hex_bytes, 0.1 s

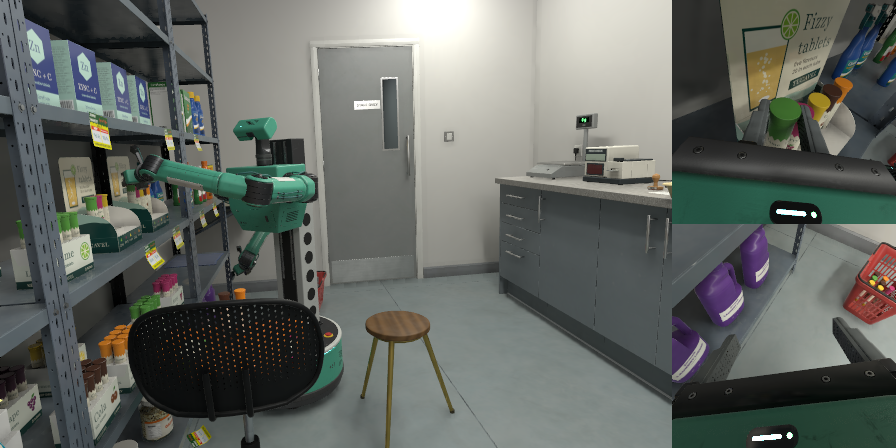R -556 638 2294, -34 57 75, 77 -29 57, 110. L -786 81 1627, -72 27 64, 66 0 75, 33. Base. Camera 1170, -1 17 99, 100 5 0

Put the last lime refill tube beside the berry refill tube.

8008008008008008000007E3803807800800800BE9800800800
